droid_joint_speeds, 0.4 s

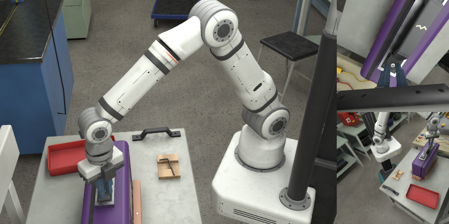R joints -49 26 102 0 52 -104, 402 396 974, 0 0 -100, -46 -89 0, 12. Torso joints 479. Base. Camera -68 1035 1793, 32 -74 -59, -92 -39 -2

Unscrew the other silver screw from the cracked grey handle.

[0.00, 0.03, -0.05, -0.01, 0.02, 2.11, 0.89, 0.000, 0.000, 0.000, 0.000]
